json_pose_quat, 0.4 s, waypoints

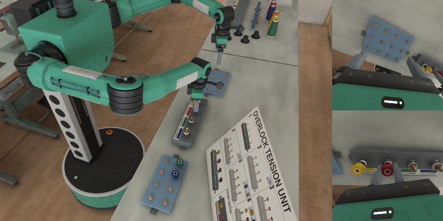R 609 47 75, 0 0 -100, 23 -97 0, 28. L 627 346 169, 0 0 -100, 27 -96 0, 110. Base. Camera 799 -753 848, -28 66 -70, 93 37 -2
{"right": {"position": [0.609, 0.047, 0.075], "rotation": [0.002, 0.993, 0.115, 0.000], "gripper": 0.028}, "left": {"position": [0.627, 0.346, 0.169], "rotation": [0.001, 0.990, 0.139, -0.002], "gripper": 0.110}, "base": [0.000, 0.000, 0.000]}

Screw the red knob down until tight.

{"right": {"position": [0.608, 0.047, 0.075], "rotation": [0.003, 0.946, -0.325, 0.002], "gripper": 0.023}}
